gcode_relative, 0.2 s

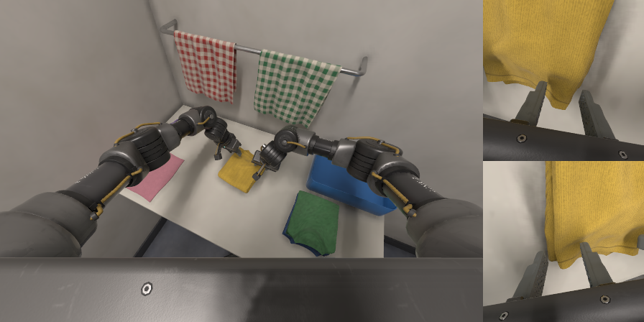R 565 -93 62, 36 9 -93, 32 92 21, 44. L 644 32 62, 17 -32 -93, 53 83 -18, 44. Base. Head 0 56. Camera 121 0 758, 56 0 -83, 0 -100 0

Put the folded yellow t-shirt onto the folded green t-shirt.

T1 G91 G1 X0.6 Y0.0 Z-7.1
T2 G91 G1 X0.3 Y1.0 Z-7.0
